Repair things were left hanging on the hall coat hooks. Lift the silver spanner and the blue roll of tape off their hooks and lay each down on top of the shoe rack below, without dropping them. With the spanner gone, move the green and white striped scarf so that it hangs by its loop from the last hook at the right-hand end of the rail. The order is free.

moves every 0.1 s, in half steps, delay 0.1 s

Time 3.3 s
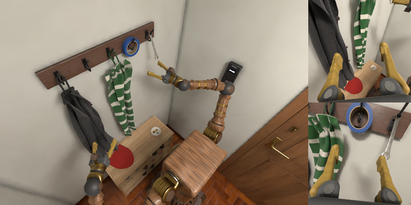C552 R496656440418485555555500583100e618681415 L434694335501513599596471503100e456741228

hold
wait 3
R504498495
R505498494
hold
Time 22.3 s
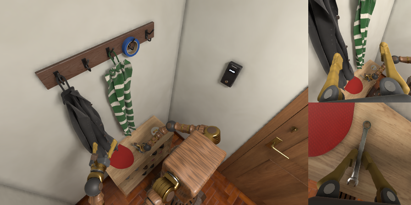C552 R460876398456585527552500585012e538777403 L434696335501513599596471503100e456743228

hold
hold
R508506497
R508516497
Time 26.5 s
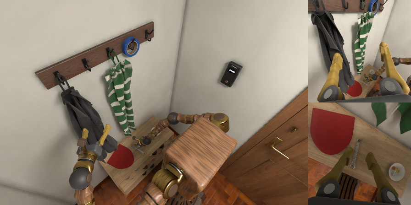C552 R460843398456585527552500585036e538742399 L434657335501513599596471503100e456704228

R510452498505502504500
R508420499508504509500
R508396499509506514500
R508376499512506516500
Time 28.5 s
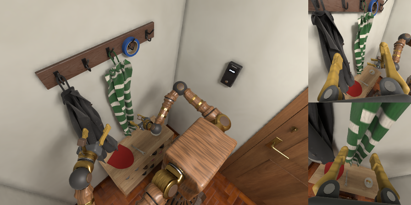C552 R464736400431540560565499576060e545678417 L434657335501513599596471503100e456704228

R502358507518506522500e527442494
R500356506518506522500
R499356507518504522500
R499354507518504522500
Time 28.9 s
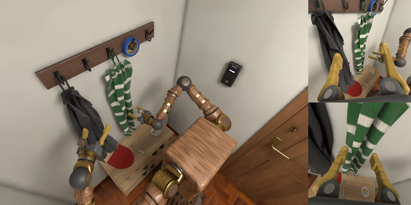C552 R463712401428525565567499574060e550666414 L434657335501513599596471503100e456704228

R501356508520504520500
R499354507521504521500
R498356509521504521500
R498354509520504523500
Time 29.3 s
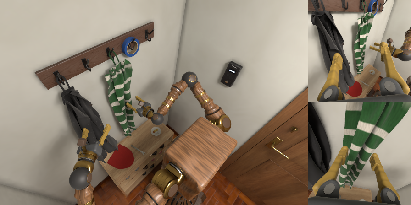C552 R463687403428509569569499572060e556657412 L434657335501513599596471503100e456704228

R499356510520504523500
R499354510520504523500
R497356513520504523500
R490360518520502520500
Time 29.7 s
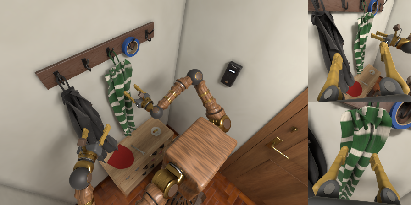C552 R462663406430492571571500571060e561649409 L434657335501513599596471503100e456704228

R482366524518502519500
R474378533517502517500e492498493
R467390540515502516500e483506493
R462404544514500515500
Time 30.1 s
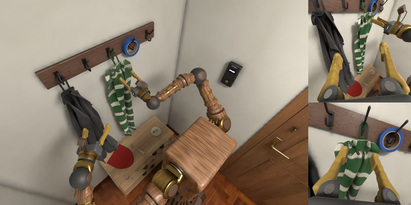C552 R457641411432478570572500569060e563646406 L434657335501513599596471503100e456704228

R459416544511498512500
R465434536509498508500
R475454529506498505500
R487474512
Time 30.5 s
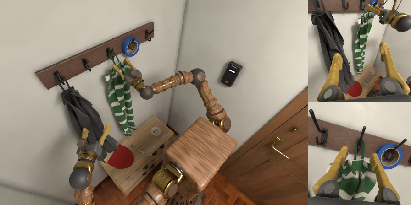C552 R451629419434470569572500569060e561646404 L434657335501513599596471503100e456704228

R495490503
R501498498502500501500
hold
hold
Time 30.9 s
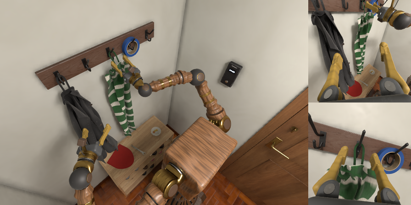C552 R450628419434469568572500570060e560647404 L434657335501513599596471503100e456704228

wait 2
R504498495
hold
R505498494
hold
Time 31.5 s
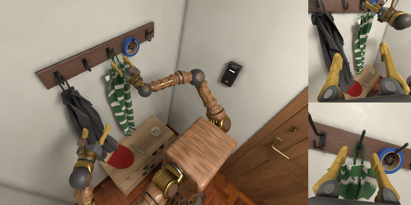C552 R450628419434469568572500570060e560647404 L434657335501513599596471503100e456704228

hold
hold
hold
R495498509
R486498519
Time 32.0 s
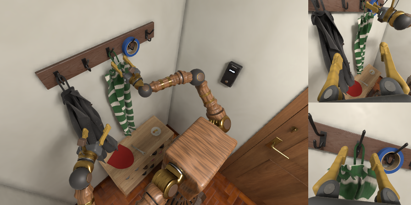C552 R450628419434469568572500570060e560647404 L434657335501513599596471503100e456704228

R475500529
R470500535
R467500538
R468500539
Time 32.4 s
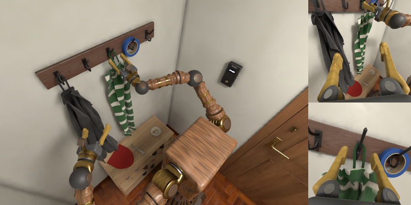C552 R444628425434469568572500570060e557650404 L434657335501513599596471503100e456704228

R475500531
R483500525
R492500512
hold
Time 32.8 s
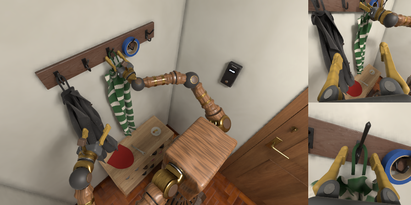C552 R440628431434469568572500570060e553652404 L434657335501513599596471503100e456704228

hold
R504500498500500500490
R504500498500500500490
R504500498500500500490
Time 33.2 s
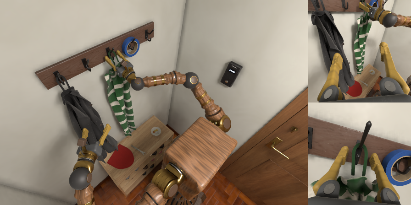C552 R440628431434469568572500570050e553652404 L434657335501513599596471503100e456704228

R506498500499500502460
R506498500499500502490
R505500497500500500461
R505500497
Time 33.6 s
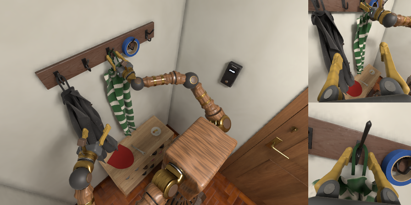C552 R440628431434469568572500570038e553652404 L434657335501513599596471503100e456704228

hold
hold
hold
hold
hold
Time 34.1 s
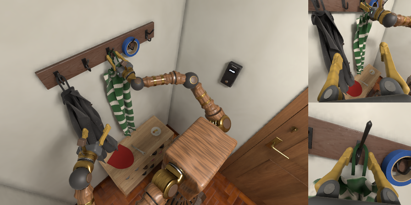C552 R439628431434469568572500570036e553652404 L434657335501513599596471503100e456704228

R508498497494500495500
R510496495489498491500
R511494494483496483500
R512492492477492477500
R513490488473490471500
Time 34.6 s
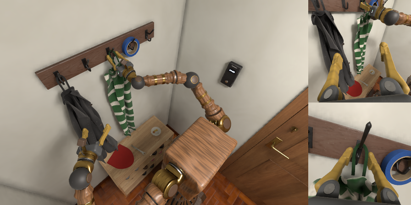C552 R440628430430480569571499571036e555650404 L433657335501513599596471503100e456704228

R516490488470490468500
R516490485470490468500
R516490485471488469500
R520480480477486477500
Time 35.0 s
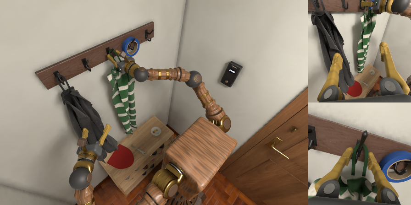C552 R442626429426503567567499574036e556648401 L434657335501513599596471503100e456704228

R527466476485484484500
R534452471492480491500
R538444466495478496500
R543448460498478499500
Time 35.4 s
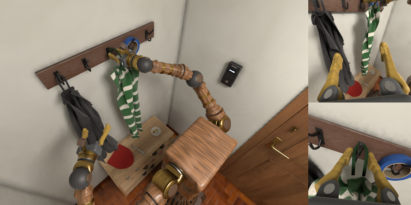C552 R445620426420516558559500581036e559645400 L434657335501513599596471503100e456704228

R551458457500484500500
R565474459
R578486472500498500500
R590494507498506499500
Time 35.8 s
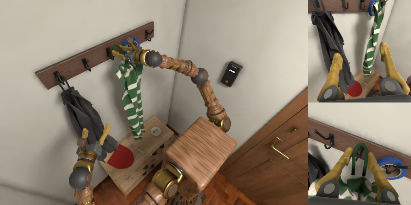C552 R453614419416515552552500585036e568642404 L434657335501513599596471503100e456704228

R595498546498512499500
R600502577498514499500
R602502590498516499500
R604502591498516499500
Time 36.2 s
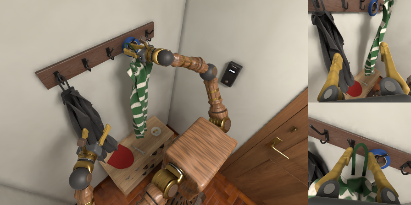C552 R469613427419515556557500582036e582642412 L434657335501513599596471503100e456704228

R605500590498518499500
R603500588498518499500
R602500590498518499500
R599500590498516499500
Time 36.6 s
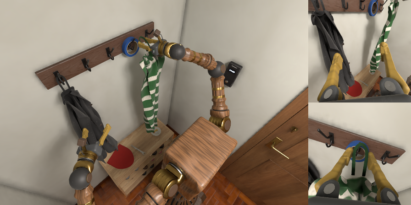C552 R486614443425515564565500576036e595644419 L434657335501513599596471503100e456704228

R592498589500514500500
R573498583500510500500
R551496575500508500500
R529498560
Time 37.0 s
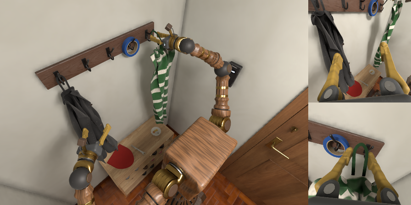C552 R501614460430515570570500571036e604648424 L434657335501513599596471503100e456704228

R517496544
R510498525
hold
hold
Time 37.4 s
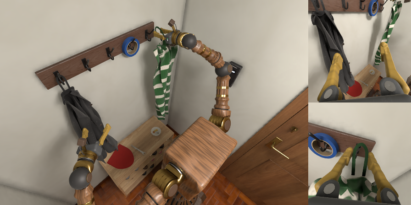C552 R503613467431515570571500570036e605650425 L434657335501513599596471503100e456704228

hold
hold
hold
R490498505
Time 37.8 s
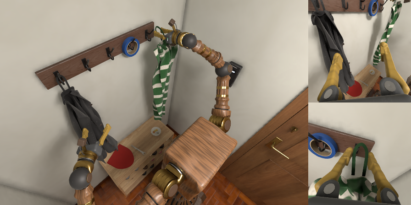C552 R503614467431515570571500570036e605650425 L434657335501513599596471503100e456704228

R478498513
R467508522
R465520525
R470534525
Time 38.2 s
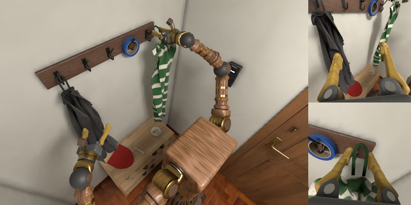C552 R499614470431516570571500570036e600650425 L434657335501513599596471503100e456704228

R477542523
R481548521
R480548520502500501500
R484538515508500507500
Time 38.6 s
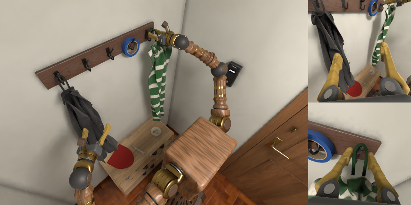C552 R494621474431515571571500570036e599653428 L434657335501513599596471503100e456704228

R488524511514502515500
R493512508521500521500e479540530
R491510511526500525500
R488510514527500527500
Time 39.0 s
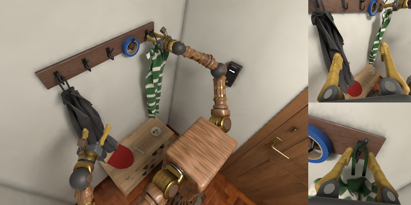C552 R493625475431503572572500570036e601658432 L434657334501513599596471503100e456704228

R483512517524500524500
R480510520520500520500
R490504505515498513500
hold
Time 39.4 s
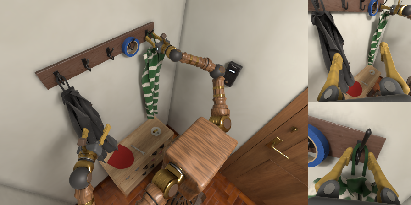C552 R489628479431484571572500570036e601663435 L433657336501513599596471503100e456704228

R512492486505500504500
R505496494
hold
R501498498
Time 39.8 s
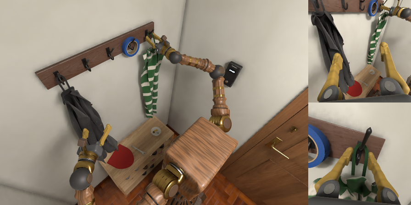C552 R490627478432481571572500570036e601664436 L434657335501513599596471503100e456704228

hold
hold
hold
R504498498 L503498500
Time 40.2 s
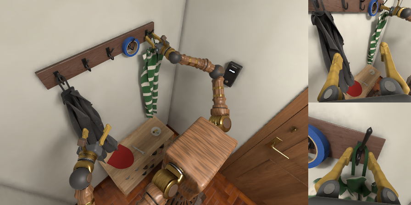C552 R490627478432481571572500570036e601664435 L434657335501513599596471503100e456704228

hold
hold
hold
hold
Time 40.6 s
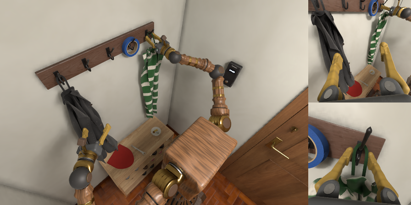C552 R490627478432481571572500569036e602664435 L434657335501513599596471503100e456704228

hold
R503498497500500500524
hold
hold
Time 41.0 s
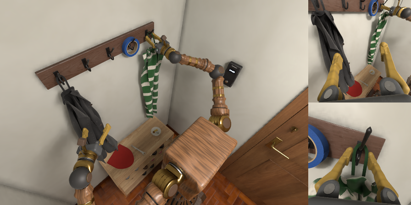C552 R490627478432482571572500569043e602664435 L434657335501513599596471503100e456704228

hold
hold
hold
hold
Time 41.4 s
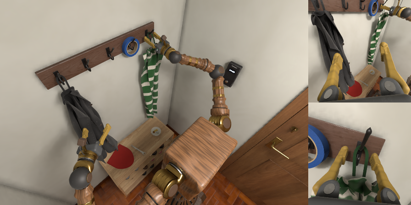C552 R490627478432481571572500569060e602664435 L434657335501513599596471503100e456704228

hold
hold
hold
R501498496
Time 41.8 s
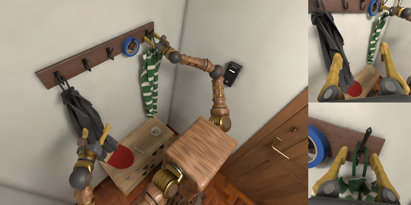C552 R490627478432482571572500569060e602664435 L434657335501513599596471503100e456704228

hold
hold
hold
R503500497
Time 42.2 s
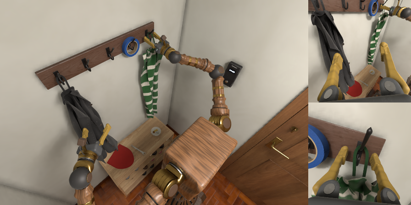C552 R490627478432482571572500569060e601664435 L434657335501513599596471503100e456704228

hold
hold
R516498485
R529498470
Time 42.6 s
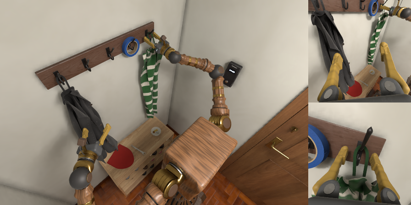C552 R490627478432482571572500570060e602664435 L434657335501513599596471503100e456704228

R549496450
R559496432500500503484
R544500416503500505500
R517508405508500509500
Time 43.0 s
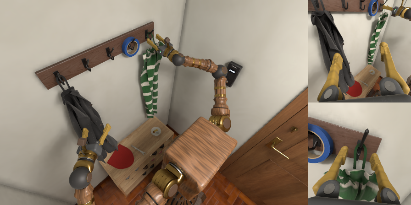C552 R498627468432480570572500570044e609664435 L434657335501513599596471503100e456704228

R475514401514500512500
R441518400517500515500
R421520402518500519500
R415520403520500520500 L504498495
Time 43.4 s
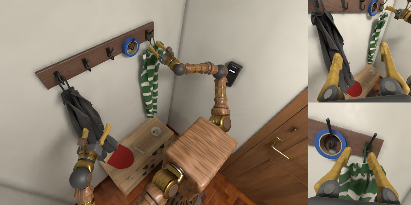C552 R493629454434471569572500569044e600662435 L434657335501513599596471503100e456704228

R413520405518500519500
R414518413517498517500
R416514432512498513500
R422508453509498508500
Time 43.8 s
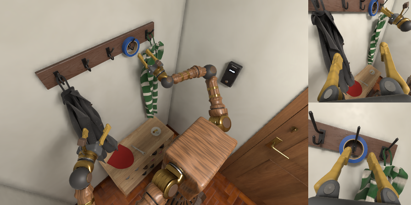C552 R477633440437457565572500570044e581662431 L434657335501513599596471503100e456704228

R439504473506500505500
R458500484
R478500491
hold
